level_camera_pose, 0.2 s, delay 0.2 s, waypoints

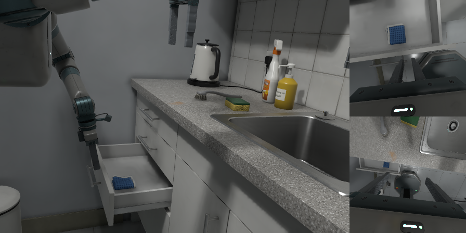R 18 26 983, 0 100 0, 37 0 -93, 128. L -283 557 1137, 18 98 7, 37 0 -93, 28. Camera 1168, 2 27 96, 100 -9 0
R505506496500600500537500407128 L429639534518598507537500407028

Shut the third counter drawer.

R505507496500600500537500407128 L440651538532594513537500407028
